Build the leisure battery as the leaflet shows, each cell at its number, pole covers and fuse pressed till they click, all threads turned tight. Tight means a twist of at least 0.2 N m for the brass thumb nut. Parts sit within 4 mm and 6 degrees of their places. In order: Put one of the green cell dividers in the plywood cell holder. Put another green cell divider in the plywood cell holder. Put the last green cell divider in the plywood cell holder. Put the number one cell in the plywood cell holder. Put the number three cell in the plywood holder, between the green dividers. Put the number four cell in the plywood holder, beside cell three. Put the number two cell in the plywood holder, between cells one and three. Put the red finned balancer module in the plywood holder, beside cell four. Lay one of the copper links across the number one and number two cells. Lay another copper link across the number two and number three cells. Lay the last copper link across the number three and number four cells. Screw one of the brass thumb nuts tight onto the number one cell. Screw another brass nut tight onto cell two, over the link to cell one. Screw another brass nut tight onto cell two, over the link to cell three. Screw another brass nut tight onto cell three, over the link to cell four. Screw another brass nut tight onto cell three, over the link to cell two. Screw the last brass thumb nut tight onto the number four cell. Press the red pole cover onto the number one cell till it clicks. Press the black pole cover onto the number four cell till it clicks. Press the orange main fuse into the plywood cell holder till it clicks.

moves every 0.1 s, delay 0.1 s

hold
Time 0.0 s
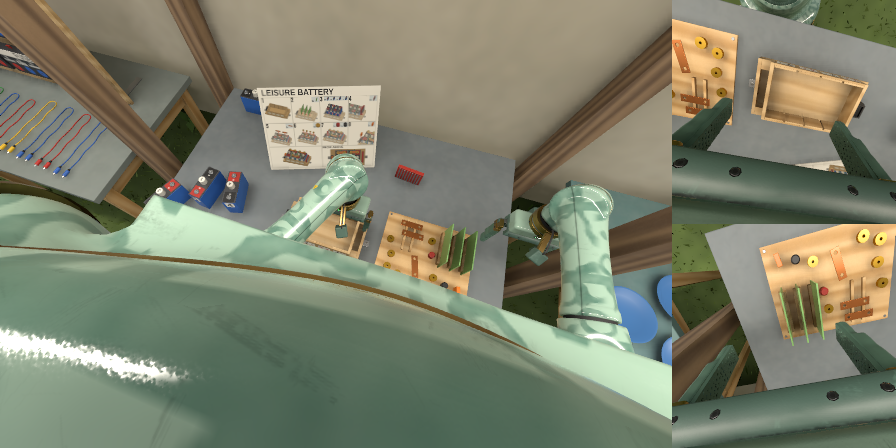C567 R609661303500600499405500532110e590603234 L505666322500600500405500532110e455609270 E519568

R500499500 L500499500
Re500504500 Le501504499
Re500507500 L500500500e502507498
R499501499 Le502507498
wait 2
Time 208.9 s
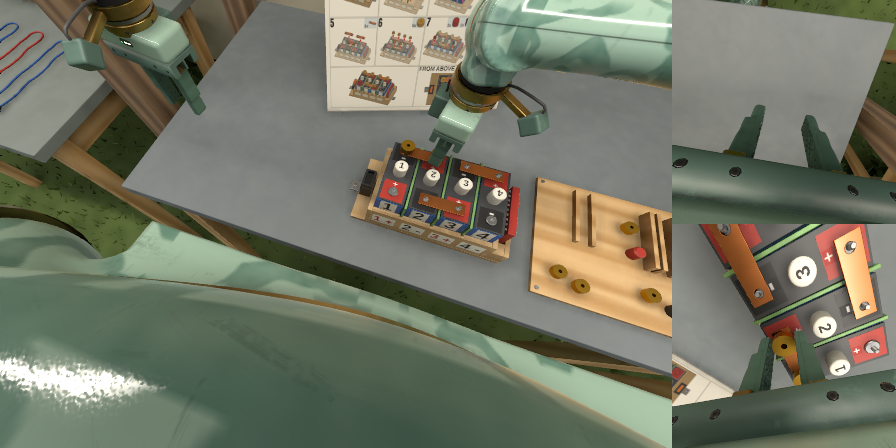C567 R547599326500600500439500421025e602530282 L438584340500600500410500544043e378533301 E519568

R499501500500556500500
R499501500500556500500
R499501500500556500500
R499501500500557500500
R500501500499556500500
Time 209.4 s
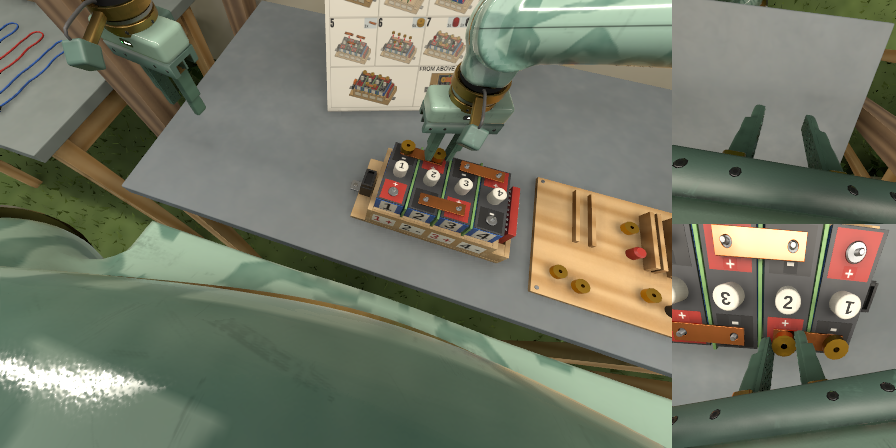C567 R547599326500600500401500513025e600521282 L438584340500600500410500544043e378533301 E519568

R500501500499556500500
R500501500500556500500
R500501500500556499500
R500501500500556499500
R500501500500550499500
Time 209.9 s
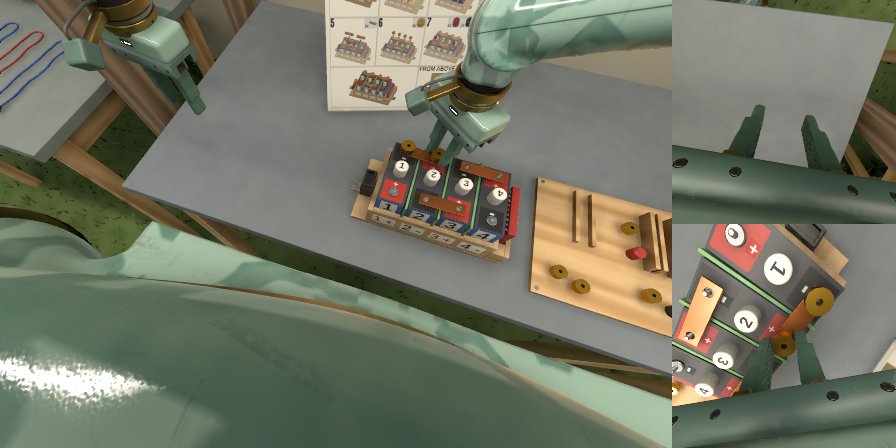C567 R547599326499600500462500592025e596513283 L438584340500600500410500544043e379533301 E519568

R500501500500539499500
R500501500500525500500
R500501500500511500500
hold
hold
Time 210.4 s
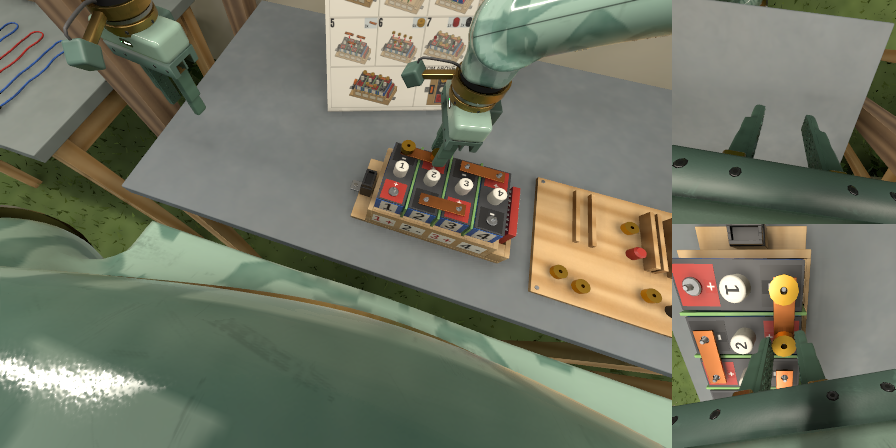C567 R547599327500600500512500599025e592507283 L438584340500600500410500544043e379533300 E519568

R500501500500499500510
R500501500500499500509
hold
hold
R500499499500497500500
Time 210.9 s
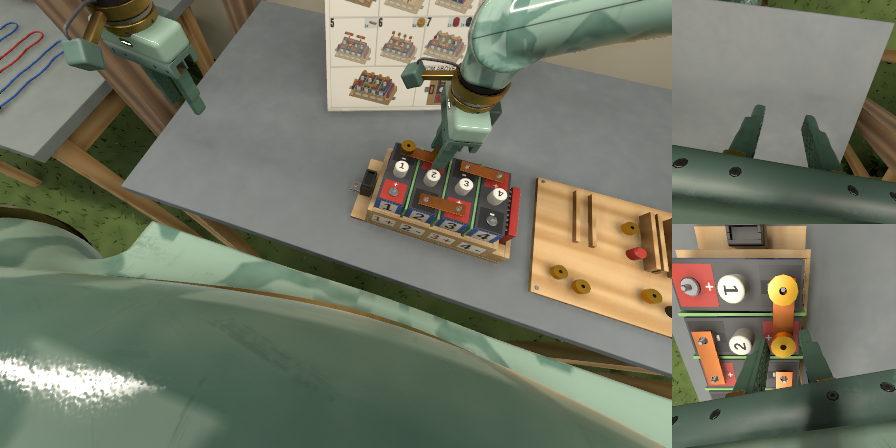C567 R547599327500600500511500599034e592507283 L438584340500600500410500544043e379533300 E519568

R500499499500483500500
R500500499500468500500
R500500500500455500500
R500499500500447500500
R500499500500444500500
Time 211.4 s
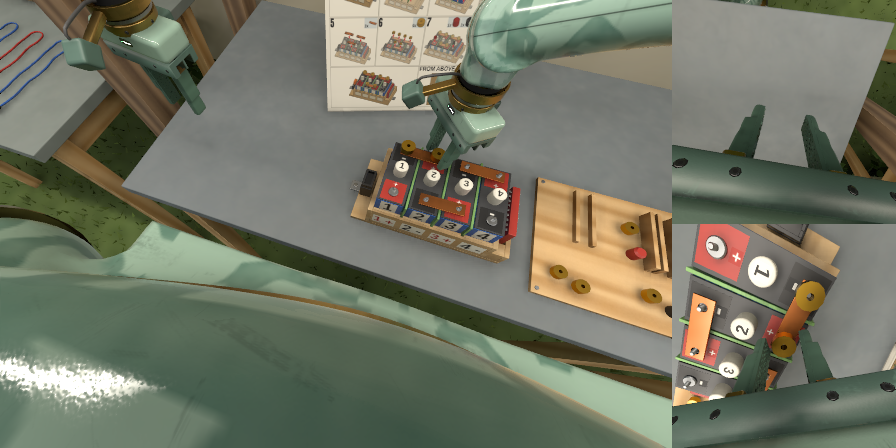C567 R547599326500600500460500592034e595511283 L438584340500600500410500544043e379533300 E519568

R500500499500443500500
R500500500500443501500
R500500500500444501500
R500500500500443500500
R500500499500444500500
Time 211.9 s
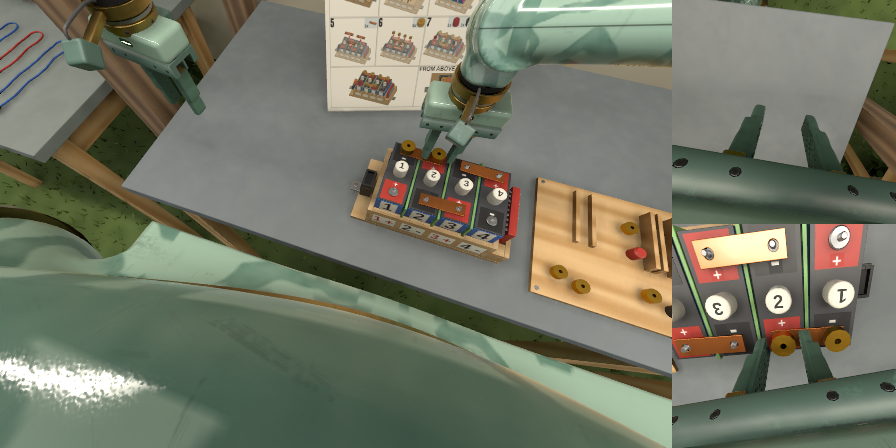C567 R547599326499600500401499510034e600521282 L438584340500600500410500544043e378533300 E519568

R500499499500444500500
R500500499501443500500
R500500500501443500500
R500500500500443500500
R500499500500443500500
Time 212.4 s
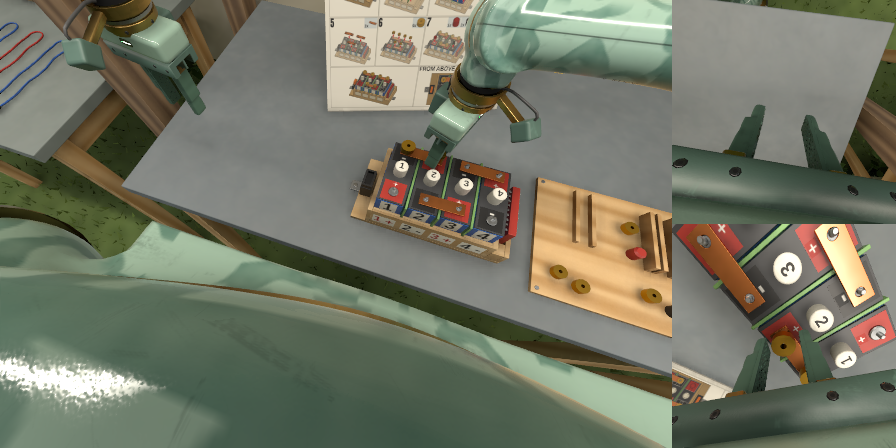C567 R547599326500600500442500419034e602530282 L438584340500600500410500544043e379533300 E519568

R500500499500443500500
R500500499500443500500
R500500499500444500500
R500500500500444500500
R500500500500443500500
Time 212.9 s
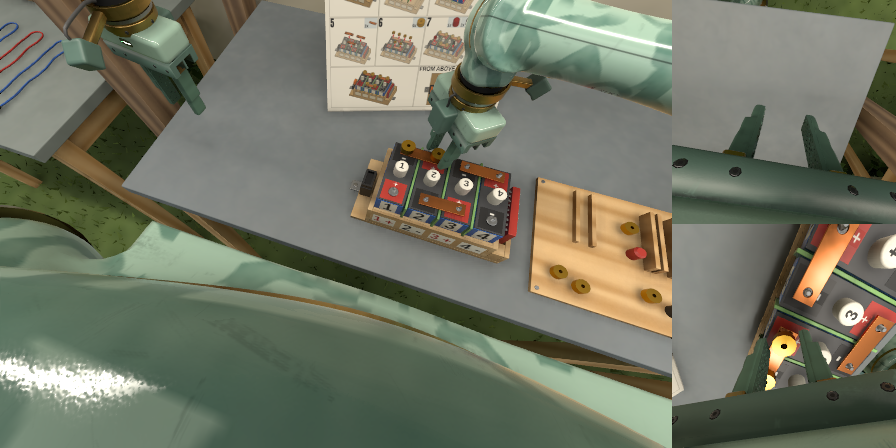C567 R547599326500600500541500409034e603538281 L438584340500600500410500544043e379533300 E519568

R500500499500443500500
R500499499501445500500
R500499500501455501500
R500500500500467500466
R500500499500483500500
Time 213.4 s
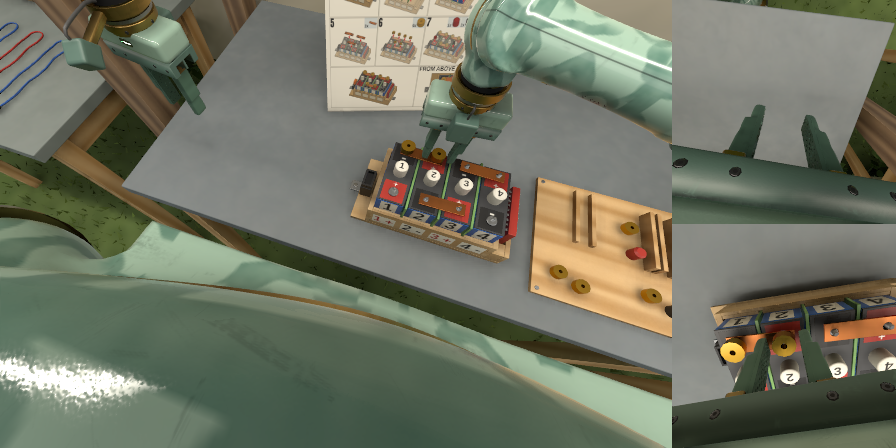C567 R547599326500600500598500480034e603545280 L438584340500600500410500544043e379533300 E519568

R500500499500494500500
hold
R500500499500503500500
R500500499500517500500
R500500499500532500500
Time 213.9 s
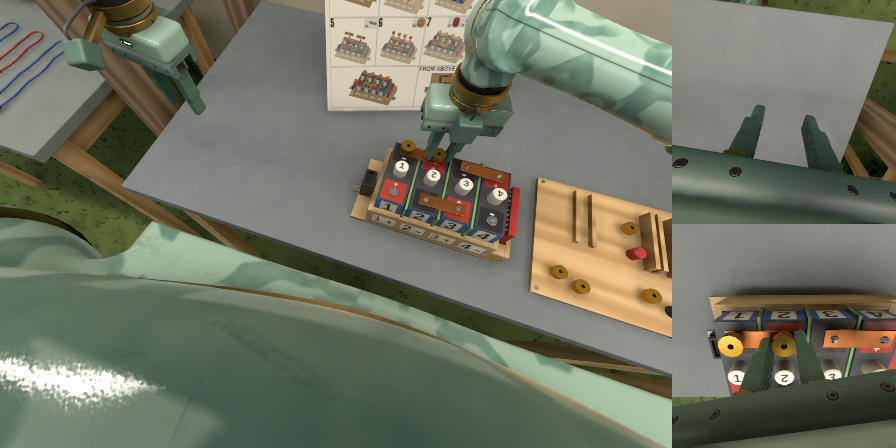C567 R547599326500600500599500485025e603546280 L438584340500600500410500544043e379533300 E519568

R500500499500545500500
R500500499500552500500
R499500499500555500500
R499500499500556500500
R499500499500556500500
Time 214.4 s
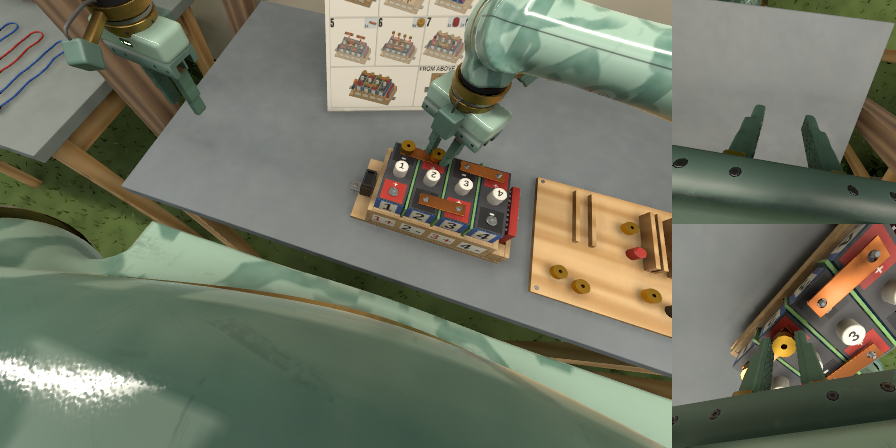C567 R547599326500600500551500414025e603540280 L438584340500600500410500544043e378533300 E519568

R499500499499555500500
R499500500499555500500
R499500500500556500500
R499500500500556500500
R499500500500556500500
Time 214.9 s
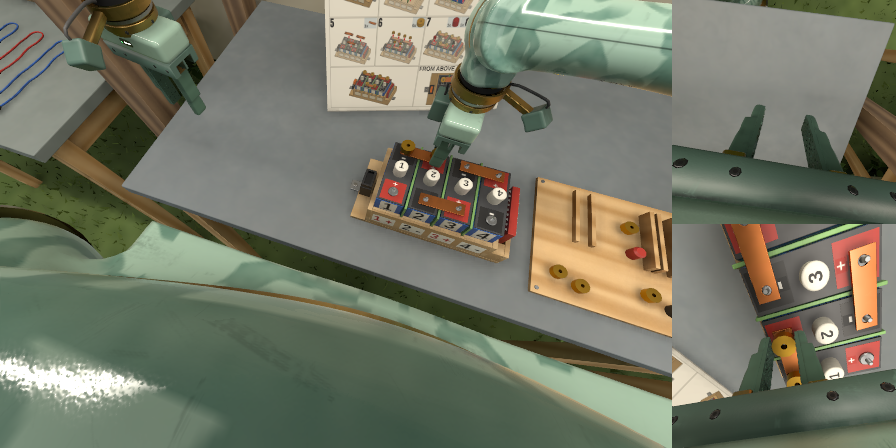C567 R547599326500600500452500412025e603532282 L438584340500600500410500544043e378533301 E519568

R499500500500556500500
R499500500500556500500
R499500500500556500500
R499500500499556500500
R499500500499556500500
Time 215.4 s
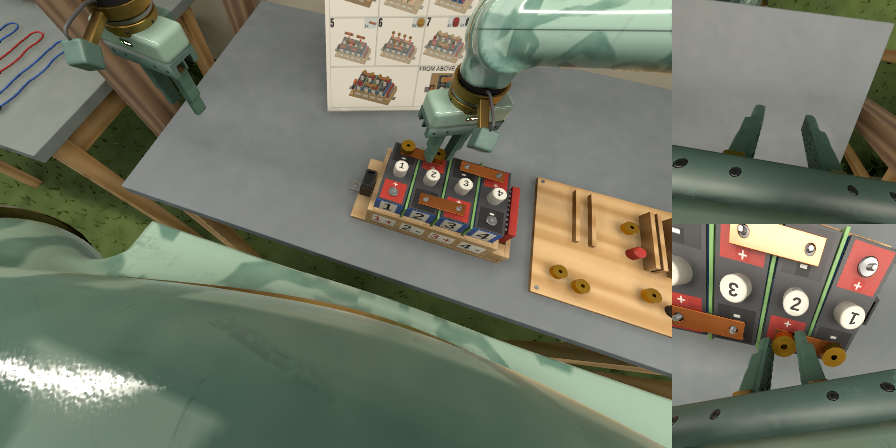C567 R547599326500600500400500497025e600523282 L438584340500600500410500544043e378533301 E519568

R499500500500556500500
R500500500500556499500
R500500500500556499500
R500500500500557500500
R500500500500554500500
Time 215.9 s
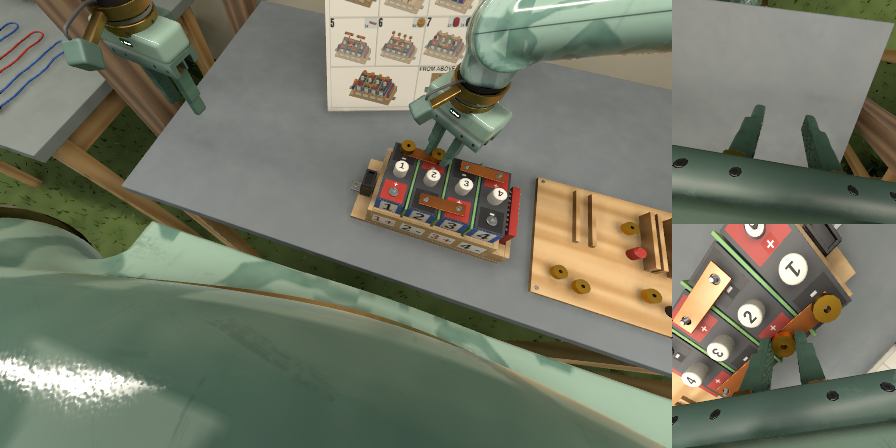C567 R547600326500600500447500585024e597515283 L438584340500600500410500544043e379533300 E519568

R500499500500544500500
R500499500500533499500
R500499500500519499500
hold
hold
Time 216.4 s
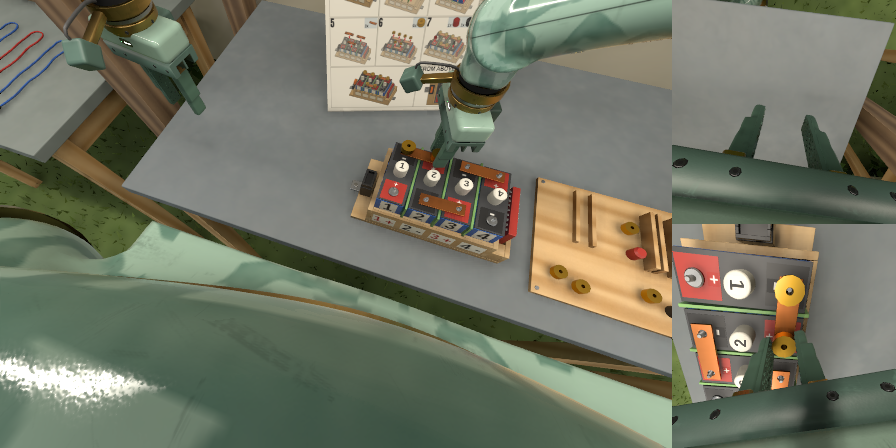C567 R547600326500600500503500600025e592508283 L438584340500600500410500544043e379533300 E519568

R500499500500501500510
hold
hold
hold
hold
R500495499
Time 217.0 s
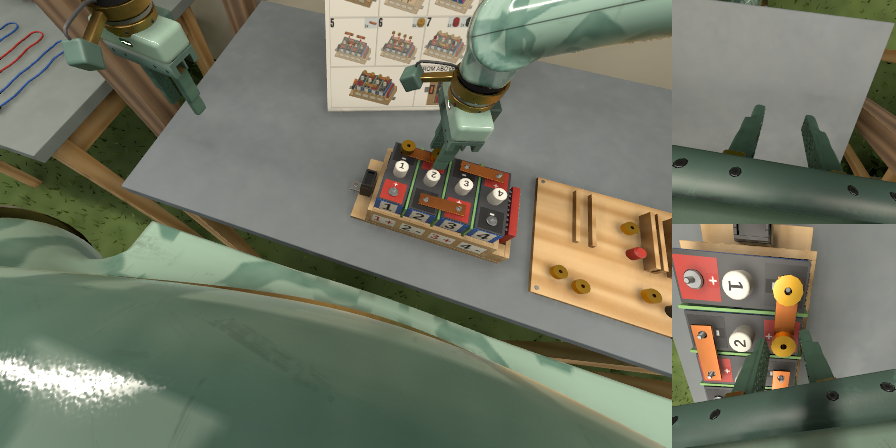C567 R547599326500600500504500600035e592508283 L438584340500600500410500544043e379533300 E519568

R500488499
R502477498500497500500
R506469494500492500500
R518470485500479501500
R530478475500464501503
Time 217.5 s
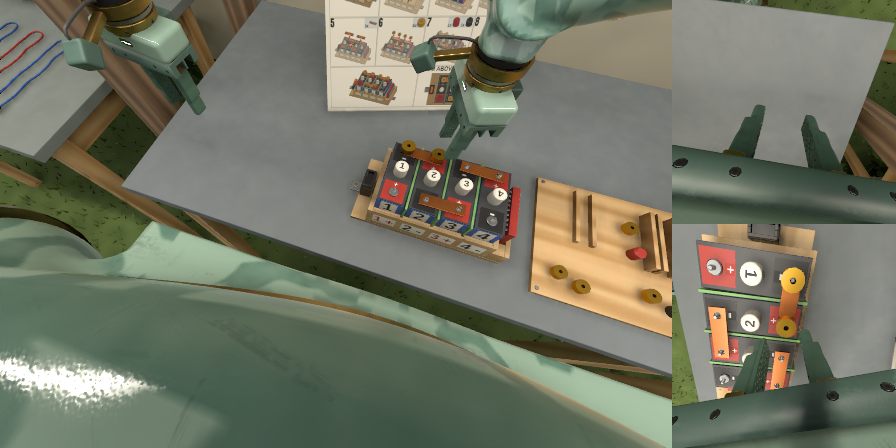C567 R549589325500600500495500600035e594503280 L438584340500600500410500544043e379533300 E519568

R539487468500454500500
R542493464500450500500
R543497463499448500500
R544500463499446500500
R544506463500447499500
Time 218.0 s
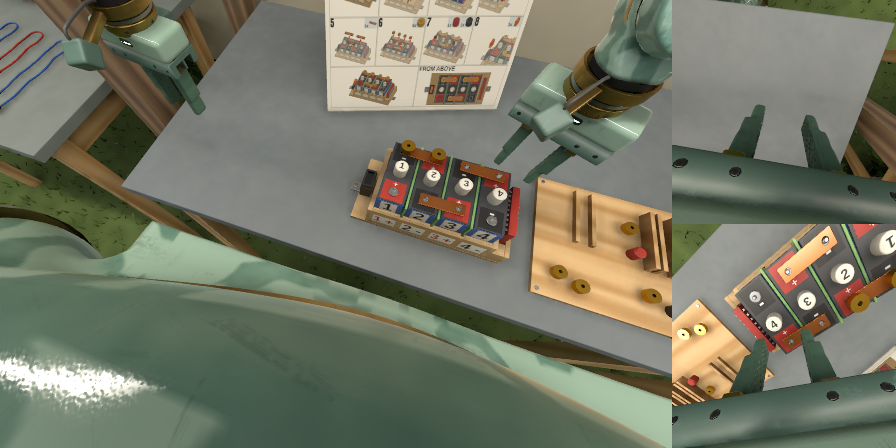C567 R570583307499600500420499560038e617507261 L438584340500600500410500544043e379533300 E519568

R543513463500447499503
R541522465499449500500
R540530466499451500500
R538536468500454499500
R536538469500457499500
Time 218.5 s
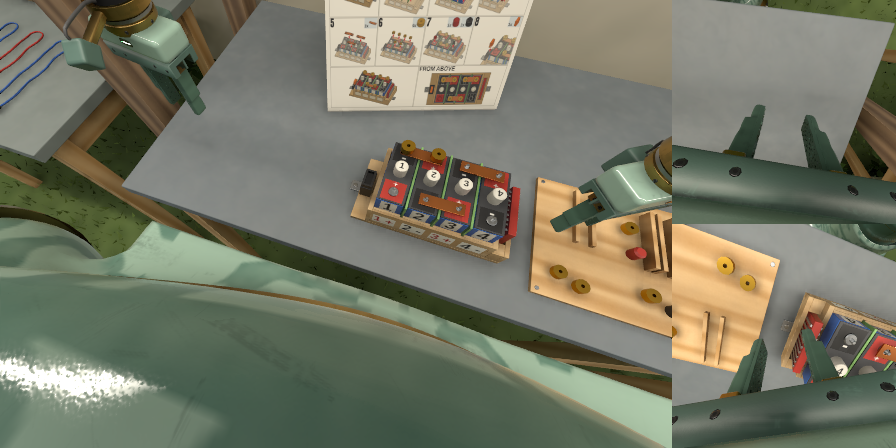C567 R592594289499600500404499471041e634523234 L438584340500600500410500544043e378533300 E519568

R529536474500464499500
R523532480500472499500
R514524488500483499500
R506516495500492500500
hold
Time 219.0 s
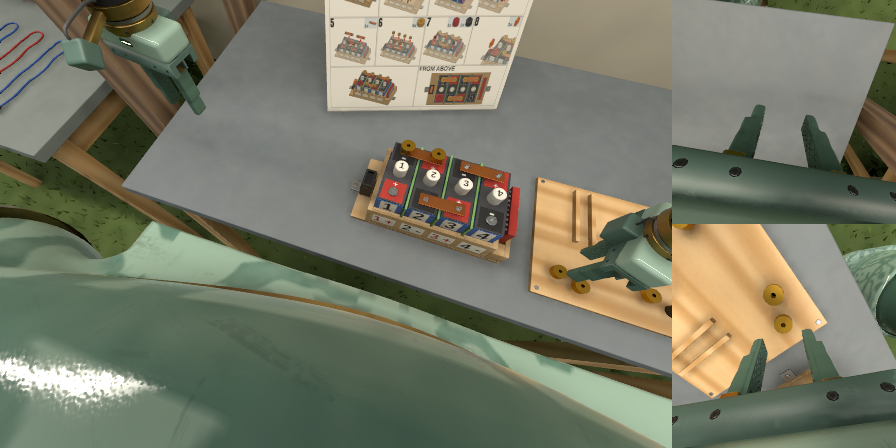C567 R604611278500600500431500428041e636534217 L438584340500600500410500544043e378533300 E519568

R500502500
hold
hold
R500503499
R500508500
R500515500499500499500e500501509
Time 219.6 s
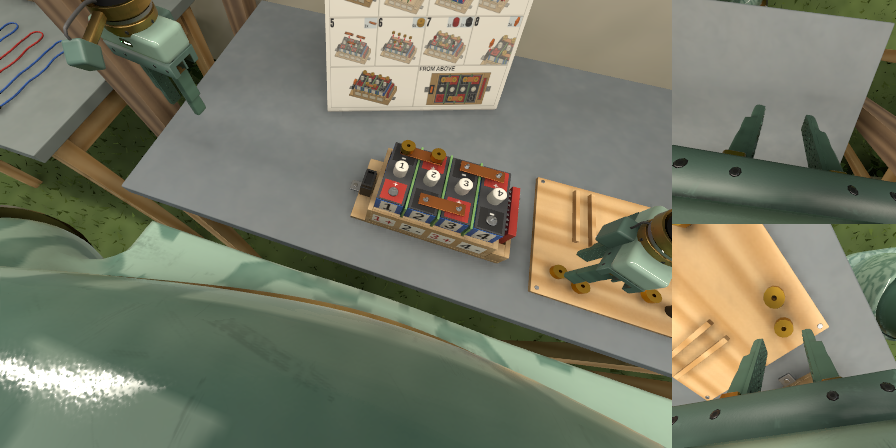C567 R604613278500600500432500427041e636534217 L438584340500600500410500544043e379533300 E519568

R500519500e500502510
R500519500e500504507
R500516499e500503505
R500510499e500503502
R500506500e500503501
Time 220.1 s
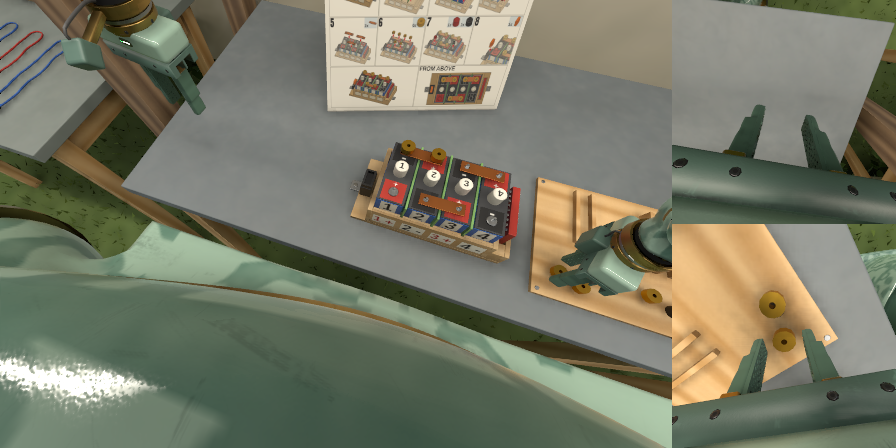C567 R604622278501600499432500427041e636536221 L438584340500600500410500544043e378533300 E519568

Re500501501
hold
hold
R500499499500500500460
hold
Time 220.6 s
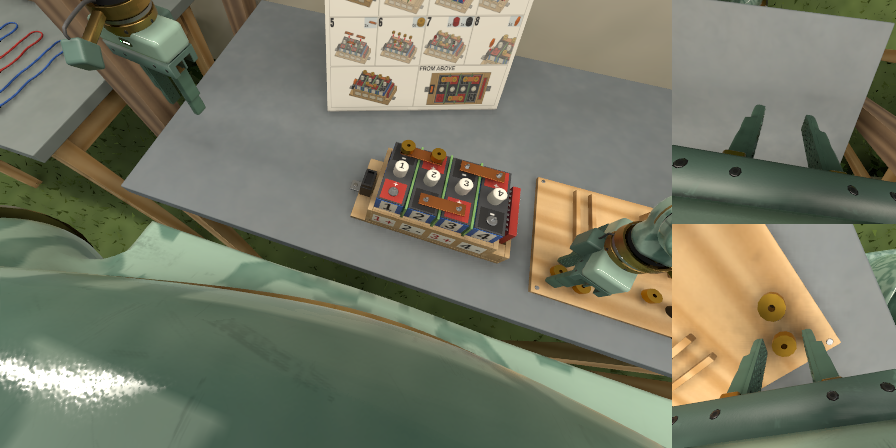C567 R605623278501600499432500427041e636536222 L438584340500600500410500544043e378533300 E519568

R500500500
hold
hold
hold
R500494500
R499487500
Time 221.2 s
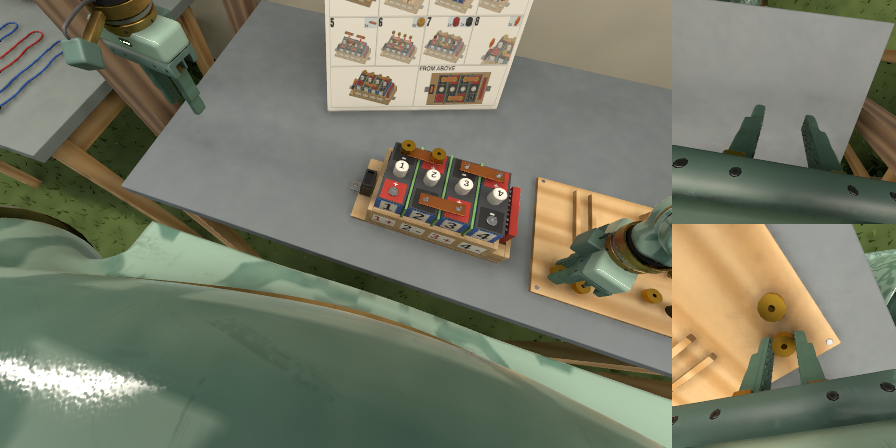C567 R605623278501600499432500427025e636536222 L438584340500600500410500544043e379533300 E519568

R497476501500495500500
R493466502500488500500
R484462506500474500500
R475463510500461500500
R470465512499452500500
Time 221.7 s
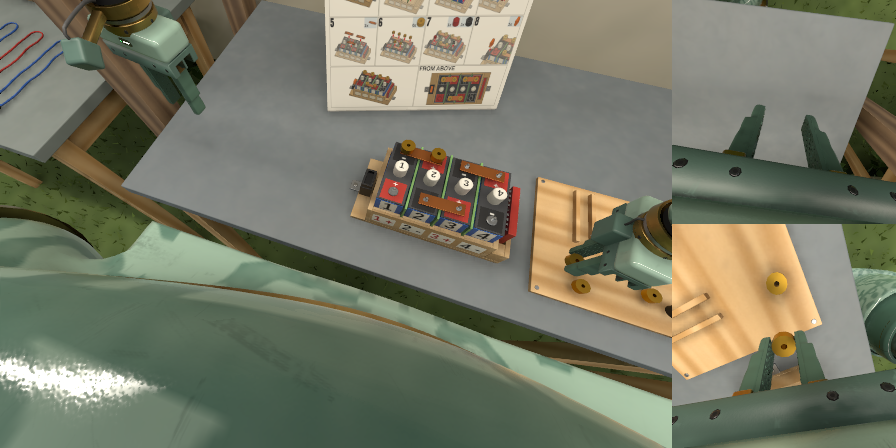C567 R600607280501600500455500411025e636533220 L438584340500600500410500544043e378533301 E519568

R468467513499448501500e497484528
R468469513500447501500
R468471513500448500500
R468474513500448500500
R468477513500447501500
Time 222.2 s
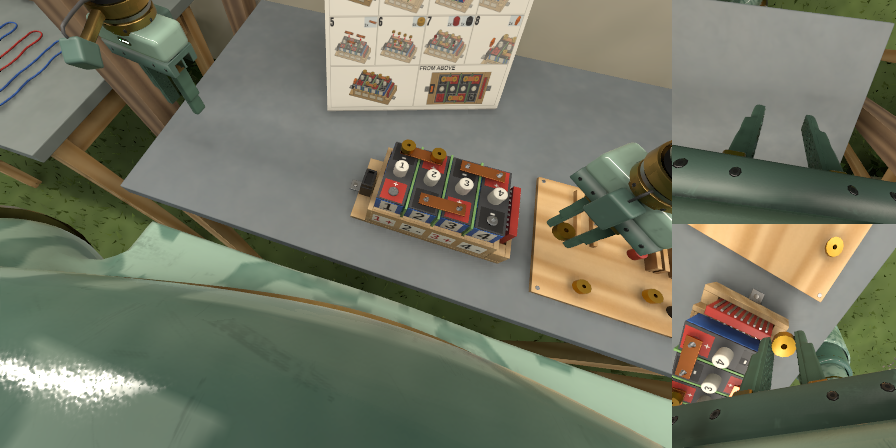C567 R582590287501600500547499412025e633525235 L438583340500600500410500544043e378533300 E519568

R468481513500447501500
R467486513500447501500
R467492513500447500500
R468495514500447500500
R468497513500448501500
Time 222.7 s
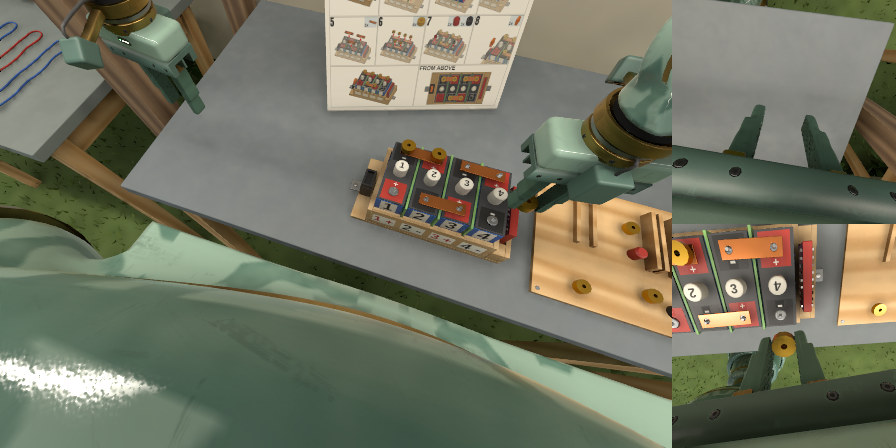C567 R565582294501600500600499492025e626522254 L438583340500600500410500544043e379533300 E519568

R468498513500448501500
R467500513500447501500
R467501513500447500500
R468505513501448500500
R471510512501451501500
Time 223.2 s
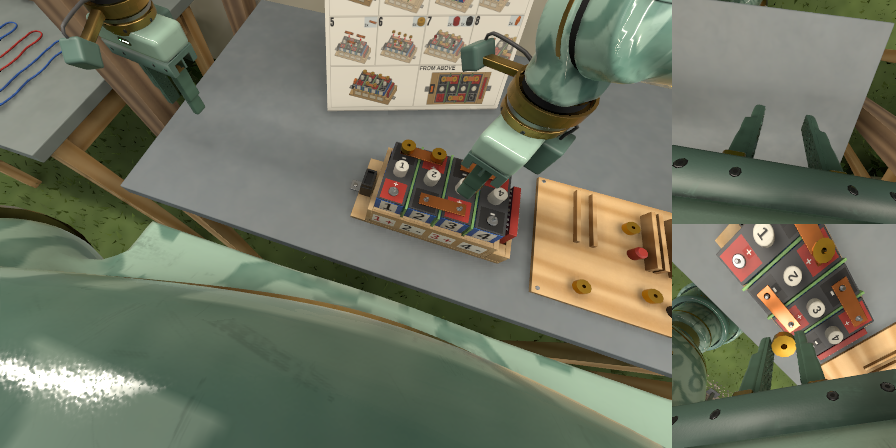C567 R547582302501600499563500578025e614529271 L438583340500600500410500544043e379533300 E519568

R479519509500464501500
R487525505500478501500
R494522501501490500500
R498514500501497500500
R500506499
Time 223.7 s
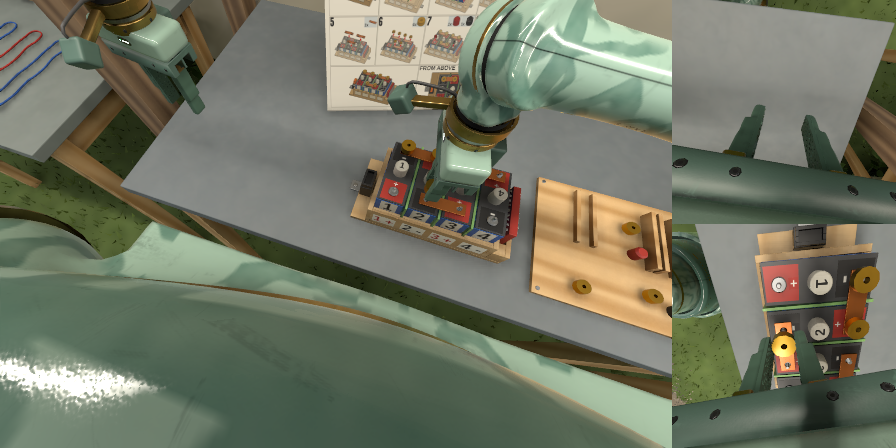C567 R539593305500600500520500598025e606542278 L438583340500600500410500544043e378533300 E519568

hold
R501499500500500500500
hold
hold
R500503499
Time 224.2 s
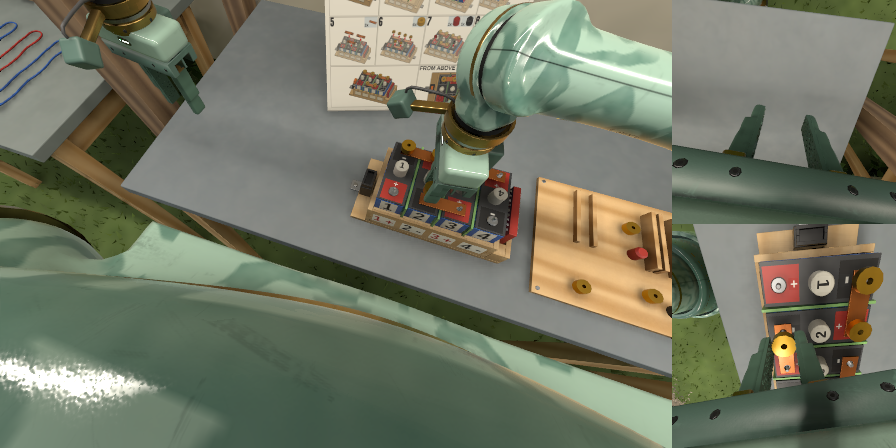C567 R539593305500600500519500598025e606543278 L438583340500600500410500544043e378533300 E519568

R501506498
R501508498500500501500
R501509499
R500508499
R500505500
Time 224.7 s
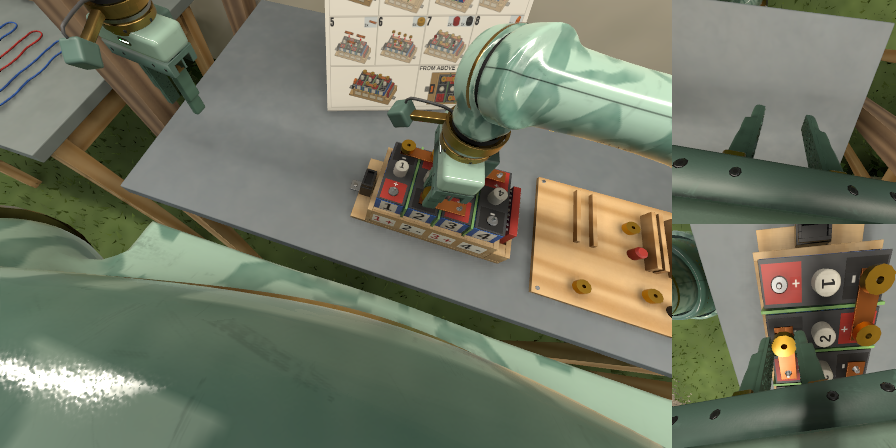C567 R540597305499600500519500598025e606546277 L438583340500600500410500544043e378533300 E519568

hold
hold
hold
R500500500500517500500
R500500500500534500500
R500500500500547500500
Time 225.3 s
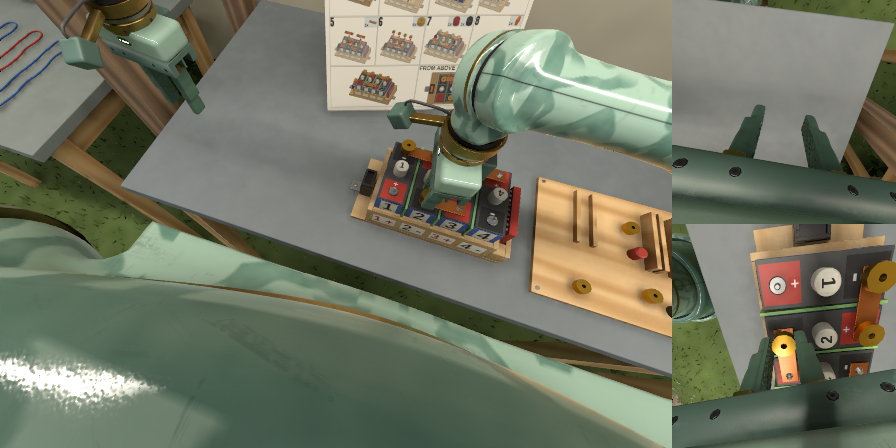C567 R540598305499600500528500596024e607546277 L438583340500600500410500544043e378533300 E519568

R500500500500553500500
R500500500499556500500
R500500500499557500500
R500500500499557500500
R500500500500557500500
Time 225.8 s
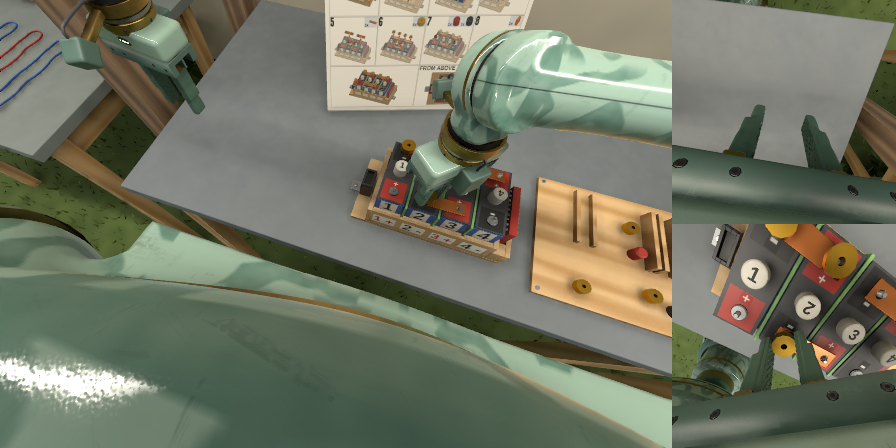C567 R539598305499600500595501531023e607538278 L438583340500600500410500544043e379533300 E519568

R500500500500557500500
R500500500499557500500
R500500500499558500500
R500500500499557500500
R500500500499557500500
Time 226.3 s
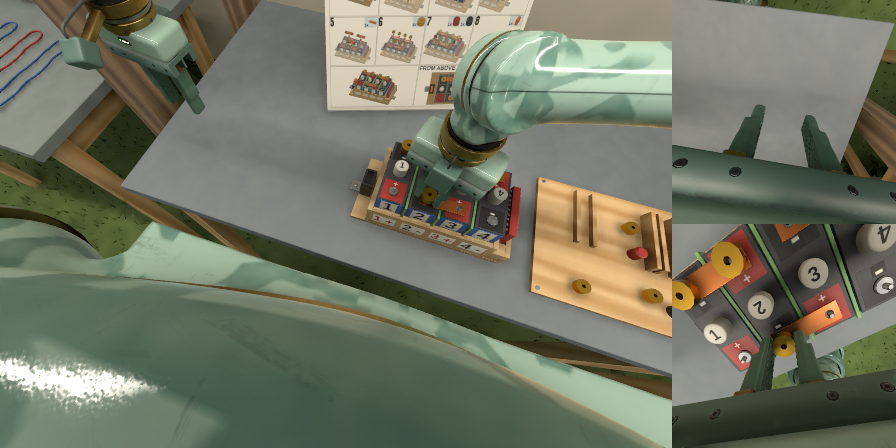C567 R539598305499600500574501432023e606529279 L438583340500600500410500544043e378533300 E519568

R500500500499557500500
R500500500499557500500
R500500500499557500500
R500500500499557500500
R500500499499557500500
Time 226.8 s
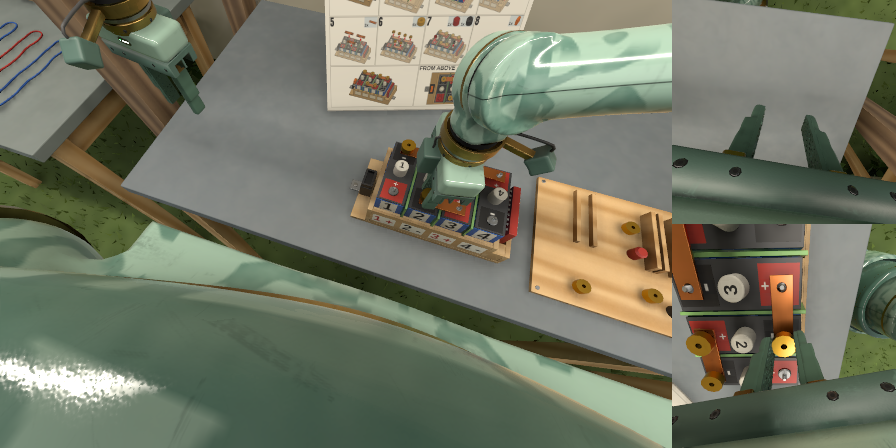C567 R539598305499600501477500403023e603520279 L438583340500600500410500544043e378533300 E519568

R500500499499558500500
R500500499499557500500
R500500499499557500500
R500500499499557500500
R500500499499557500500
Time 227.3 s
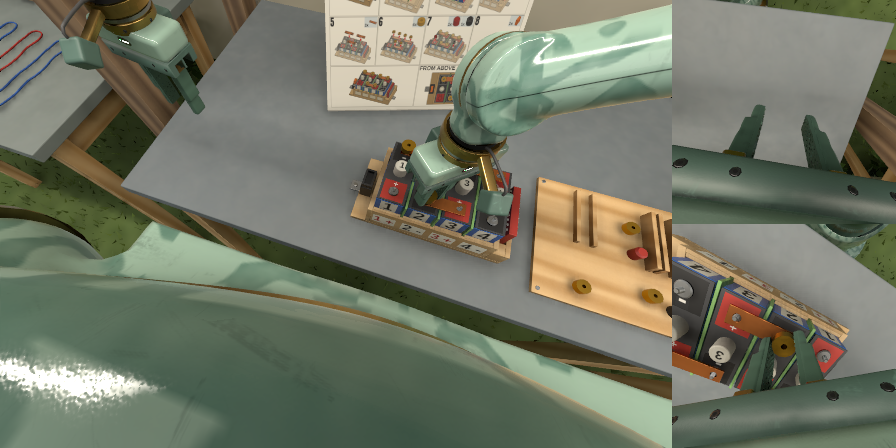C567 R539598305500600501404500473023e599510280 L438583340500600500410500544043e379533300 E519568

R500501499499557500500
R500501499499557500500e490485500
R500500499499557500500
R500501499499557500500
R500501499499555500500
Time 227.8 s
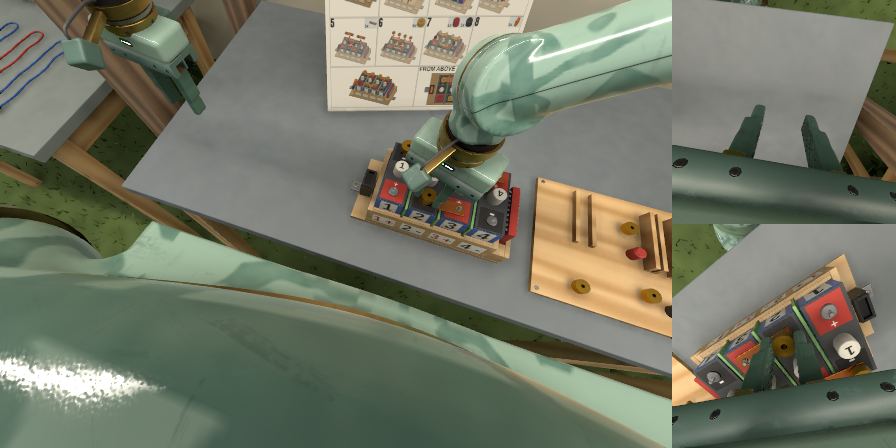C567 R539599305500600500429499570023e593501280 L438584340500600500410500544043e379533300 E519568

R500501499499545500500
R500500499500533500500
R500500499500518500500
hold
hold
